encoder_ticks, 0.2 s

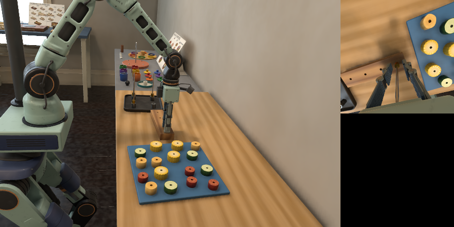R joints -16 27 -11 109 7 44 1, 487 54 56, 0 0 -100, -1 -100 0, 36. Torso joints 344. Base. Camera 278 -940 578, 20 89 -42, 98 -17 9
1866,2359,1918,3290,2133,2553,2057,36,344,0,0,2048

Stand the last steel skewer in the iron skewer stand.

1859,2359,1914,3291,2128,2551,2064,9,344,0,0,2048
